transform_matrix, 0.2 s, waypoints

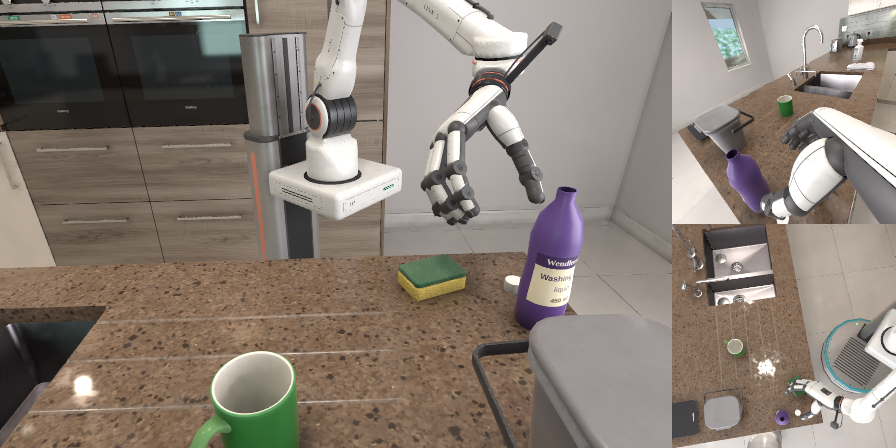R 665 -266 1076, 62 -27 -73, -41 -91 0, 100, tips 21 6 177, 30 127 178, 6 127 178, -18 128 173, -39 130 154. Camera 879 -822 1310, -63 64 -44, 72 69 -2
matrix: 0.668 -0.405 0.624 0.665 -0.299 -0.914 -0.274 -0.266 0.681 -0.003 -0.732 1.076; gripper: 0.100; thumb: 0.021 0.006 0.177; index: 0.030 0.127 0.178; middle: 0.006 0.127 0.178; ring: -0.018 0.128 0.173; little: -0.039 0.130 0.154

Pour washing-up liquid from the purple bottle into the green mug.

matrix: 0.650 -0.389 0.653 0.680 -0.274 -0.921 -0.276 -0.256 0.709 0.000 -0.706 1.076; thumb: 0.021 0.005 0.177; middle: 0.006 0.126 0.178
